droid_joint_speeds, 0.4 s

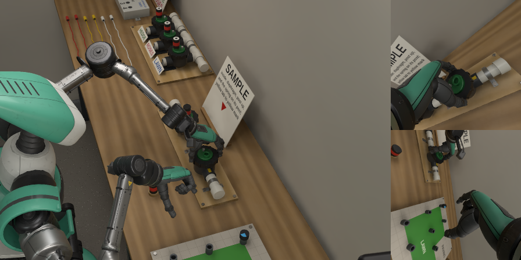R joints 117 76 -61 131 82 -87 5, 469 -250 246, 32 -38 -87, 77 64 0, 56, tips 15 -2 124, 15 95 125, 6 43 74, -10 40 66, -21 39 59. L joints 127 26 -108 94 72 -70 77, 625 39 85, -1 1 -100, -100 -7 1, 84, tips 15 0 124, 23 -99 125, 6 -99 125, -10 -41 58, -21 -40 53. Torso joints 131. Base. Camera 230 -1069 1317, 22 69 -69, 96 -28 3

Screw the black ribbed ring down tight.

[-0.01, 0.00, 0.00, 0.00, 0.00, 0.01, 0.00, 0.41, 0.000, 0.000, 0.000, 0.000, 0.000, 0.000, 0.000, 0.000, 0.000, 0.000, 0.000, 0.000, 0.000, 0.000, 0.000, -0.32, 0.33, 0.32, -0.19, 0.83, 0.67, -2.50, 0.28, 0.000, 0.000, 0.000, 0.001, 0.003, 0.001, 0.000, 0.000, 0.000, -0.001, -0.004, -0.005, -0.002, -0.004, -0.004, 0.001, 0.000, 0.000, 0.000]
